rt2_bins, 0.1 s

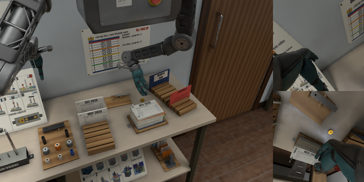R 131 -138 132, -100 0 -8, 7 -23 -97, 12, tips 15 33 124, 24 60 126, 7 60 125, -10 40 65. L 284 348 295, 0 0 -100, -100 0 0, 96, tips 15 12 123, 21 -106 124, 4 -106 125, -13 -107 122. Base. Camera -777 295 915, 73 -31 -61, -39 -92 0

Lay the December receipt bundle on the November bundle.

0 129 128 133 129 114 129 223 128 127 128 128 128 128 128 128 128 128 128 128 128 128 128 128 128 128 0 128 128 128 128 128 128 128 128 128 128 128 128 128 128 128
